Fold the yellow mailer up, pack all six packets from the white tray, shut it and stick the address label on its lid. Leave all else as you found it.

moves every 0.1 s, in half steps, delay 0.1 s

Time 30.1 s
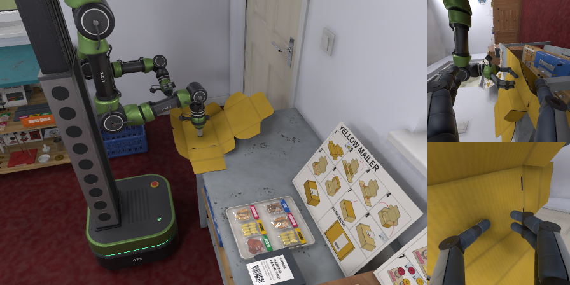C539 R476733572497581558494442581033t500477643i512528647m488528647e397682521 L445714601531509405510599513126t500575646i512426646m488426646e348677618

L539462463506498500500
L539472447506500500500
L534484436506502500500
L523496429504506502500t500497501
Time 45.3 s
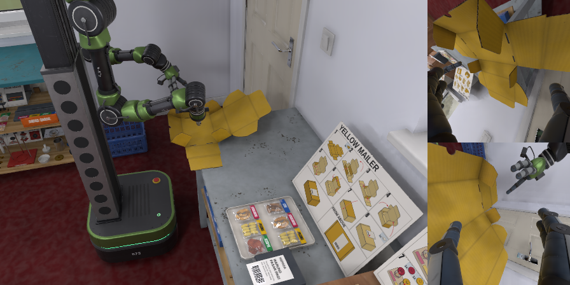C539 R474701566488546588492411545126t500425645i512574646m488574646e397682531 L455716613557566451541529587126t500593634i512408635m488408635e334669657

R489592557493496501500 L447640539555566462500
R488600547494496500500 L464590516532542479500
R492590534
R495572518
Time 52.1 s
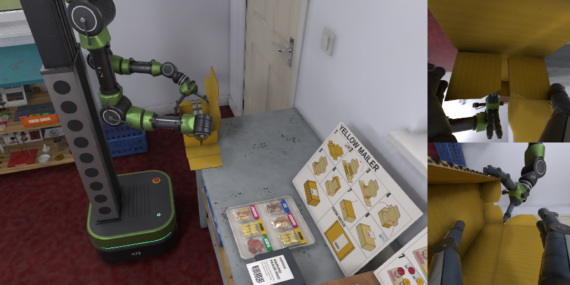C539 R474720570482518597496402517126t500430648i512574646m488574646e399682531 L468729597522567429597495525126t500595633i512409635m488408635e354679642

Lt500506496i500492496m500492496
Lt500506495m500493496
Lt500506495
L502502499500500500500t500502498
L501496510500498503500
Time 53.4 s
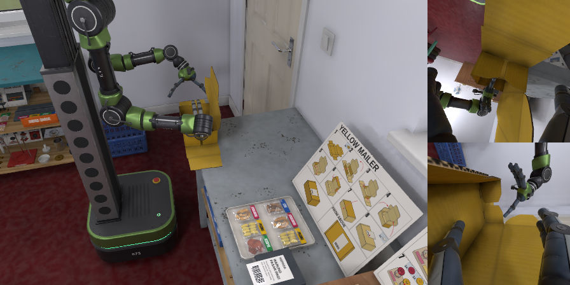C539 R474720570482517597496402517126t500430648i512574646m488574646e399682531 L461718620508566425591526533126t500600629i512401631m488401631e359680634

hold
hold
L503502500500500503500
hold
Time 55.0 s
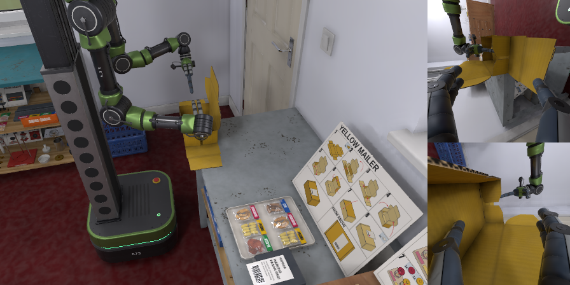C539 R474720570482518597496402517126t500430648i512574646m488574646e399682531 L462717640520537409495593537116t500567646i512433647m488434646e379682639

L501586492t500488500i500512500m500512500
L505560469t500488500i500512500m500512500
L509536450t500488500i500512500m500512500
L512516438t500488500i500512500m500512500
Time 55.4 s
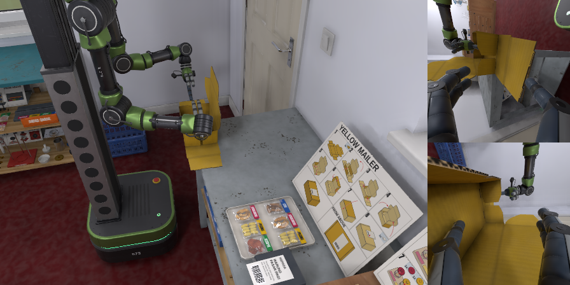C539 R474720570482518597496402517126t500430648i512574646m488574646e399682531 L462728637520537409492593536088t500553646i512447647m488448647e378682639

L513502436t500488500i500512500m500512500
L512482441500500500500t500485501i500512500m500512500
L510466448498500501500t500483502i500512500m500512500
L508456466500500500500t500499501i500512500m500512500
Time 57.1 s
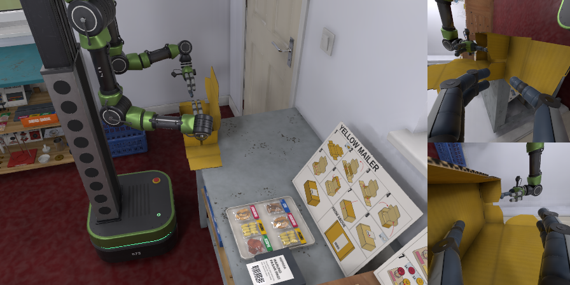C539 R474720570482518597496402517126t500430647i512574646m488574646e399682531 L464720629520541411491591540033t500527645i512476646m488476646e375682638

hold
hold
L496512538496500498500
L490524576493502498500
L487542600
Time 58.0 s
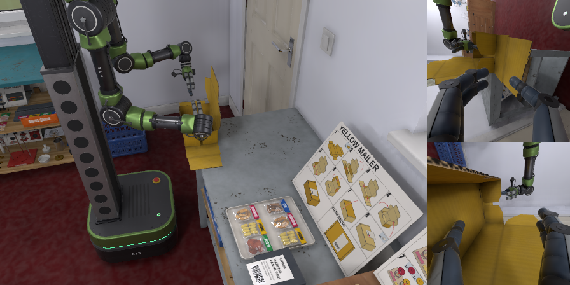C539 R474720570482518597496402517126t500430648i512574646m488574646e399682531 L461730644520537409492593536036t500527646i512475647m488474647e382682641

L504570489
L508550464
L512528444
L513508433
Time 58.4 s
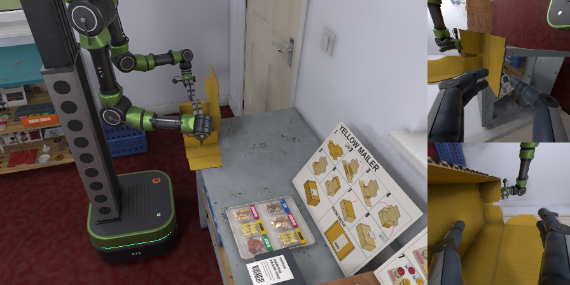C539 R474720570482518597496402517126t500430648i512574646m488574646e399682531 L462740643519537409492593536036t500527646i512475647m488474647e382682641

L513492430
L511468445503500500500
L508444466504500502500
L504426480506500500500
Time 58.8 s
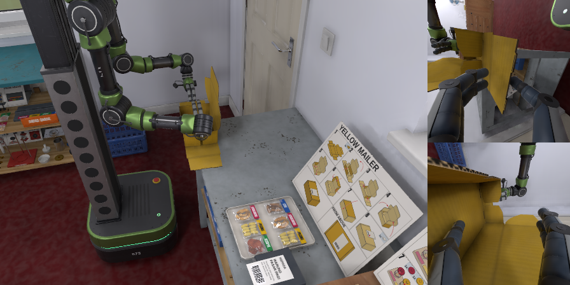C539 R474720570482518597496402517126t500430647i512574646m488574646e399682531 L463738633519538410492592537036t500527646i512475647m488474647e379682639

L505418485
L507416481503500500500
L506420476
L505442482
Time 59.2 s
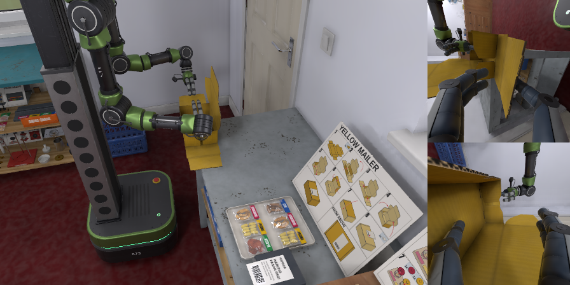C539 R474720570482518597496402517126t500430647i512574646m488574646e399682531 L464726631520541411492591540036t500528646i512475647m488474647e376682638

L505466488
hold
Lt500498499
hold
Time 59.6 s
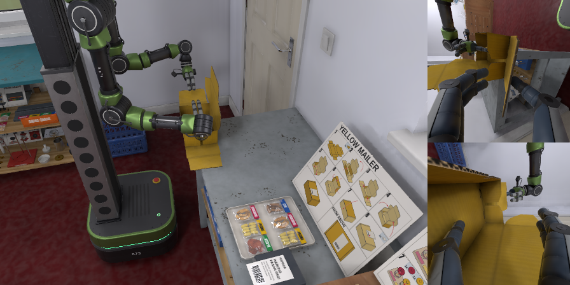C539 R474720570482518597496402517126t500430647i512574646m488574646e399682531 L464720629519541411492591540037t500528646i512475647m488474647e376682638

hold
L505478485487500498500
L508454466475500496500t500498500
L512438450461500492500
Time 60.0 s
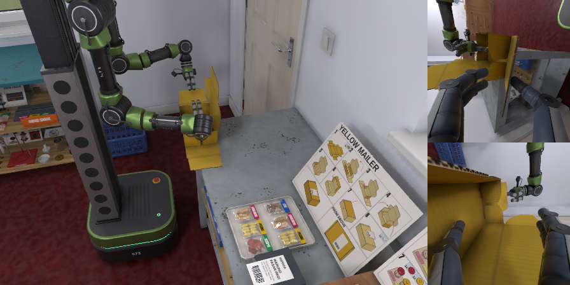C539 R474720570482518597496402517126t500430647i512574646m488574646e399682531 L464718628520538410492592537036t500528645i512475647m488474647e376682638

L512436438452500491500t500498500
L513444430450500491500
L513454424447500491500
L515466417445500489500
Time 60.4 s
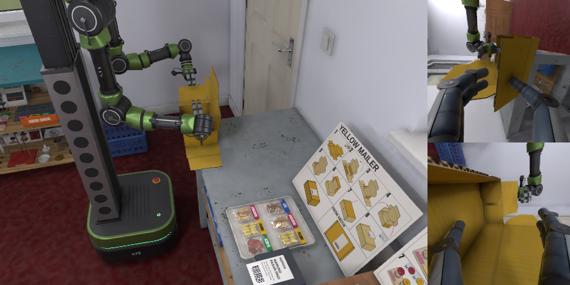C539 R474720570482518597496402517126t500430647i512574646m488574646e399682531 L466708619521515403497599515035t500527645i512475647m488474647e375682638

L516484419445500489500
L512514438458500492500
L509548462478500496500
L504574483504500502500
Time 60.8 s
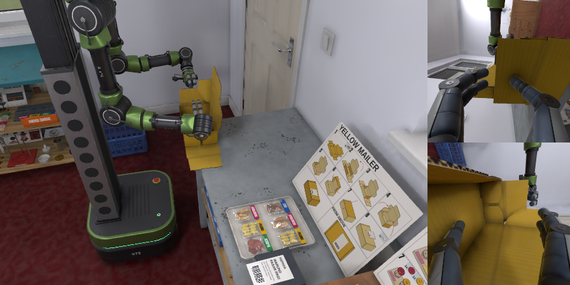C539 R474720570482518597496402517126t500430647i512574646m488574646e399682531 L468706608521489403503599489034t500526645i512475647m488474647e375682638

L505584490527500506500
L505574488546500510500t500503501
L507556483559500512500
L507536481570498513500t500503501
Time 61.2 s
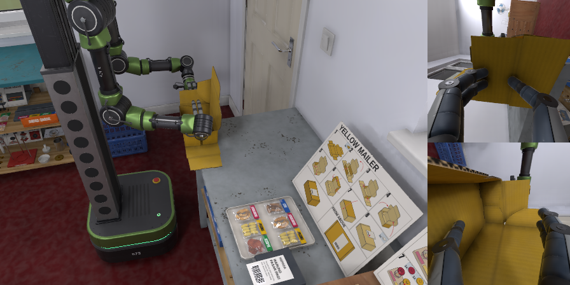C539 R474720570482518597496402517126t500430647i512574646m488574646e399682531 L468717606520501402500600501034t500525645i512473647m488474647e375682639

L507522478577498515500
L509516474581498516500
L510512469584498517500i500508500
L509510474583502515500i500508500
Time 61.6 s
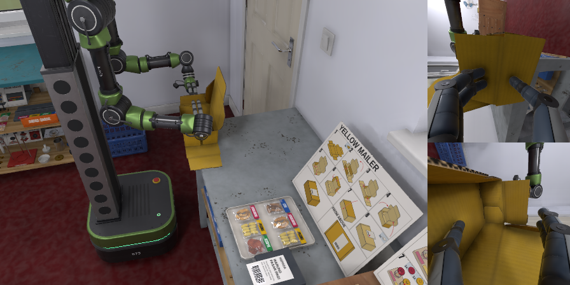C539 R474720570482518597496402517126t500430647i512574646m488574646e399682531 L468721604519538410492592537039t500527646i512470647m488472647e374682639

L509508476579506513500i500507499
L508508479576506513500i500506499
L507510481576504513500m500501499
L507516481576502510500m500501500
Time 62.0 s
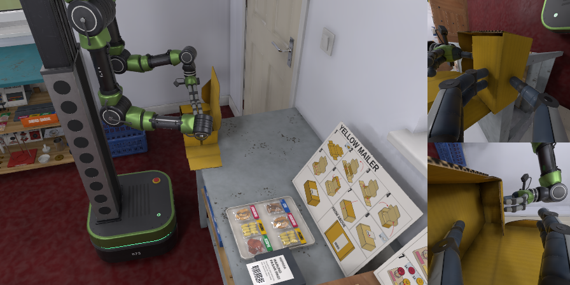C539 R474720570482518597496402517126t500430647i512574646m488574646e399682531 L469723600512572432487569571035t500527646i512476646m488474647e382682639

L507524483575500509500
L505542485569500506500i500500501
L505554488559500504500
L505550493542500503500i500500501m500499500
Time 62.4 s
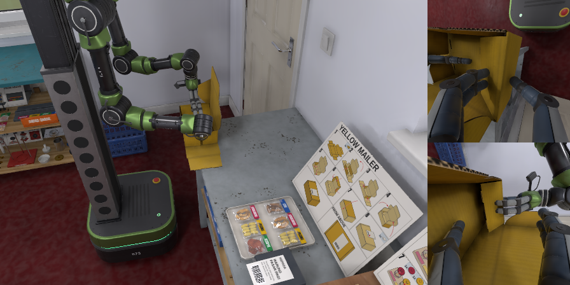C539 R474720570482518597496402517126t500430647i512574646m488574646e399682531 L469727598508592463485538591035t500528646i512476646m488475647e390682635

hold
Lt500499499i500501500
L504506502506500500500
hold
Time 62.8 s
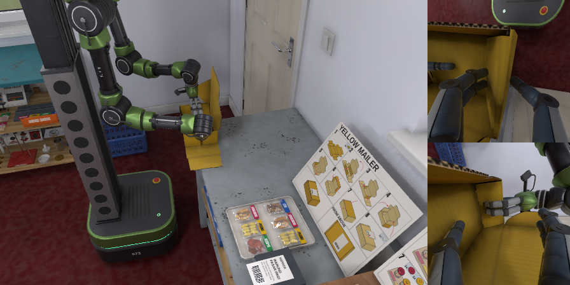C539 R474720570482518597496402517126t500430647i512574646m488574646e399682531 L469732598507597476485525596036t500527646i512474647m488474647e392681633

Li500501500
Li500501499
L503502503t500496500m500505500
L502504506501500502500i500501500
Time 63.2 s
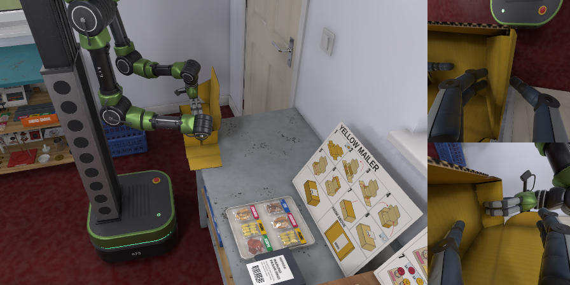C539 R474720570482518597496402517126t500430647i512574646m488574646e399682531 L469732598507597476485524596036t500527645i512474647m488474647e392681633

L502504509500498503500t500499500i500501500m500501500
L502502511495498504500t500489496i500510497m500509497
L503500513490498504500t500479491i500518494m500518493
L503496513480498502500t500474488i500523492m500523491
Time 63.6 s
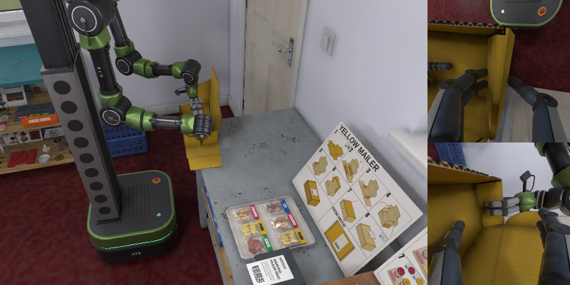C539 R474720570482517597496402517126t500430647i512574646m488574646e399682531 L469733599506597475484526595023t500519643i512479645m488479645e392681634

L503494513475498498500t500479490m500518493
L502492514473500497500t500479491i500519494m500519494
L502492514475500496500m500519493
L502492511i500520493m500520493
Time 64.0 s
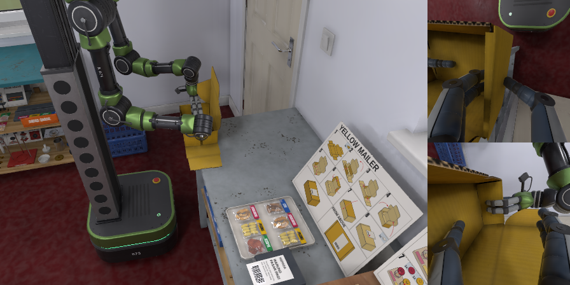C539 R474720570483517597496402517126t500430647i512574646m488574646e399682531 L469733601506592462484538591014t500514642i512483645m488483645e388682636

Lt500480491i500520492m500520492
hold
Lt500482492i500515494m500515494
hold
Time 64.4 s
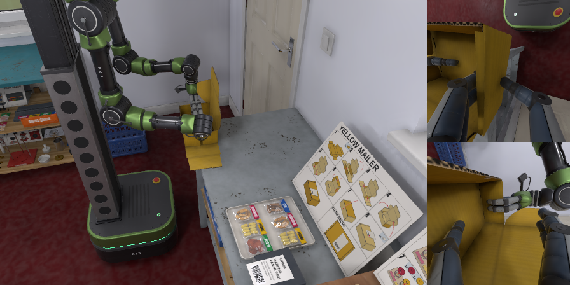C539 R474720570483517597496402517126t500430647i512574646m488574646e399682531 L469733602507591459484542589004t500510641i512489644m488489644e387682637

Li500516493m500516493
Lt500481491m500517493
hold
Lt500480490i500517492m500517492
hold
L503498500503500500500
L503504503514500504500i500518491m500518491
L503508503527500506500
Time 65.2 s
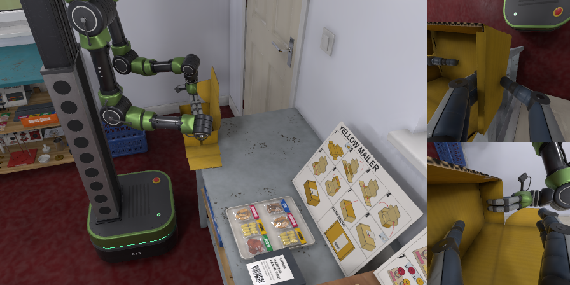C539 R474720570483517597496402517126t500430647i512574646m488574646e399682531 L469732602507592460484540590004t500510642i512489645m488489645e387682637

L501510502535500504500
L501512502535500504500
L501512502525500502500
hold
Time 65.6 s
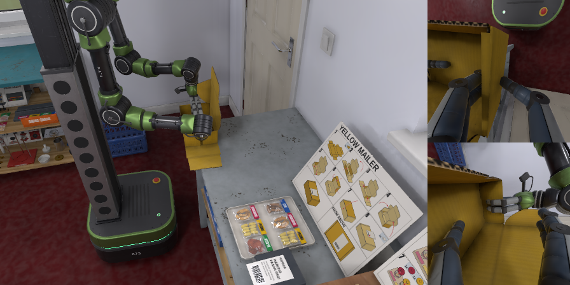C539 R474720570483517597496402517126t500430647i512574646m488574646e399682531 L469733602506597476484525596003t500509642i512489645m488489645e391681634

hold
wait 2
L503510500t500488494i500513495m500512495
L503504497500502500500t500497499i500503499m500503499
L502474499498506491500t500501500i500499500m500499500
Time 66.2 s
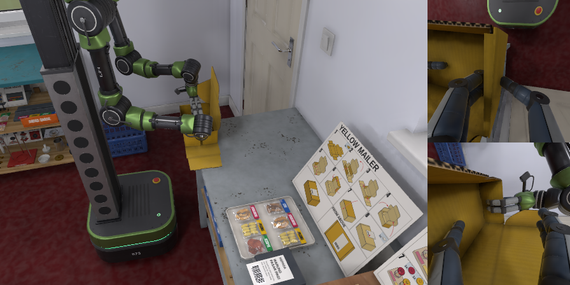C539 R474720570483517597496402517126t500430647i512574646m488574646e399682531 L469733602506597478484522596004t500510642i512489645m488489645e391681634

L500438500494510481500t500502500i500497500m500498500
L500404503495514473500t500502499i500496500m500496500
L497392505495514470500t500504500i500494500m500493500
L499420520t500511502i500491501m500490501
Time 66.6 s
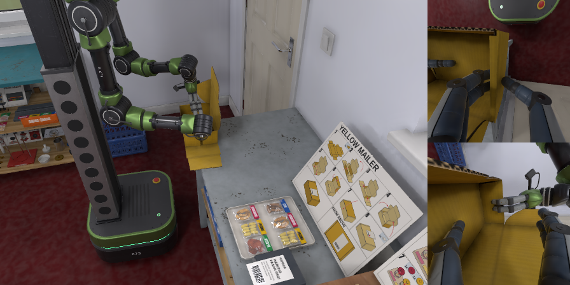C539 R474720570483517597496402517126t500430647i512574646m488574646e399682531 L469723601514596475491526596010t500513642i512486645m488486645e386682636

L499460533501504492500t500511502i500491501m500491501
L501498531503500503500t500509502i500493501
L501520523502498509500i500496501m500496501
L501532510502496509500
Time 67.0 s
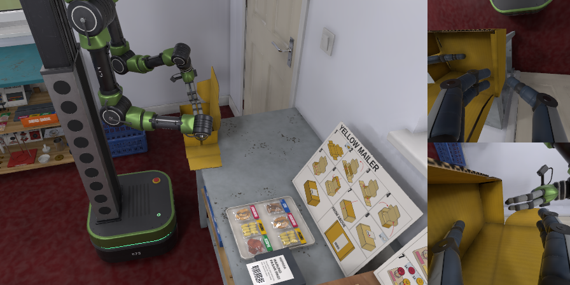C539 R474720570483517597496402517126t500430647i512574646m488574646e399682531 L468716605519595475496526596030t500524644i512477646m488477646e384682637

L503534503502496509500t500502501
L503530500501496507500
L503526500501496507500
hold
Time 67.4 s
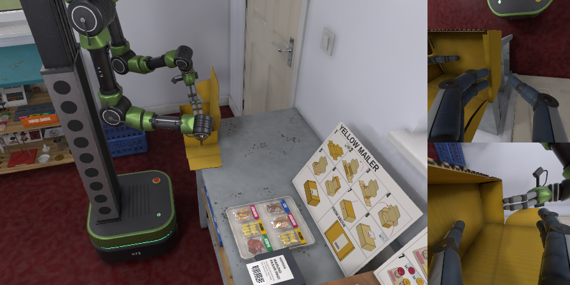C539 R474720570483517597496402517126t500430647i512574646m488574646e399682531 L468720606516596475493526596034t500526645i512475645m488475647e385682637

Li500500502
hold
hold
Li500502502
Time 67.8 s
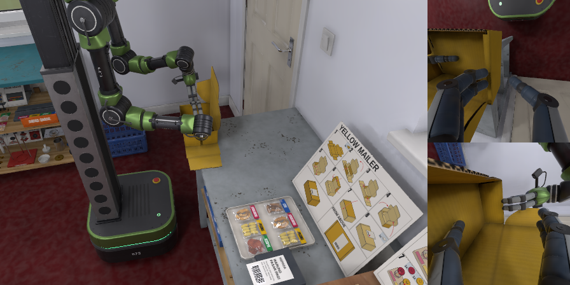C539 R474720570483517597496402517126t500430647i512574646m488574646e399682531 L468721606515596475491526596036t500526646i512472646m488474647e386682637

R497520505505502503500t500488493i500494500m500494500 L501504502502502499500
R496502514487504501500t500504497i500488500m500488500 L501476502501504492500i500506500m500503500
R496480520475504498500t500506498i500488500m500488500 L501458502499506487500i500507499
R496446514473504497500t500508499i500489500m500489500 L501458502i500508499m500504500
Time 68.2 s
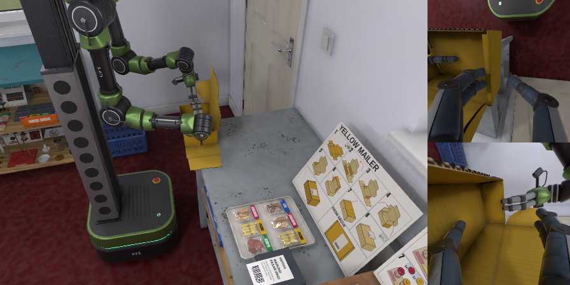C539 R474721571483523596496403522115t500433646i512565647m488565647e397683531 L469720606516596475493526596037t500526646i512472648m488474647e384683637

R498418504475504496500t500512500i500489500m500489500 L498468491496504493500i500504499m500501500
R499406493478504496500t500512500i500489500m500489500 L498476464488500492500i500500499
R501410477480506496500t500511500i500489500m500489500 L498476435478496493500i500498500
R507422441489508496500t500511500i500489500m500489500 L504474414471492491500i500498500m500499500
